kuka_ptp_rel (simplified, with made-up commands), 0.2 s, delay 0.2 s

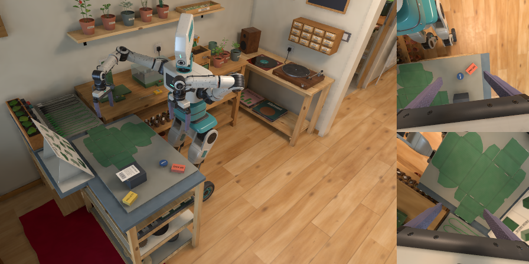R joints 117 36 -117 77 -66 85 -82, 541 -252 197, -1 0 -100, 89 45 0, 128. L joints -10 132 32 112 135 -89 38, 350 290 322, 0 0 -100, 0 100 0, 128. Torso joints 338. Base. Camera 1168 1281 1307, -54 -55 -63, -74 67 5

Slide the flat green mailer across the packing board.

R: PTP_REL {A1 -5.72, A2 -0.76, A3 -0.79, A4 -8.28, A5 -0.51, A6 -3.00, A7 1.33}
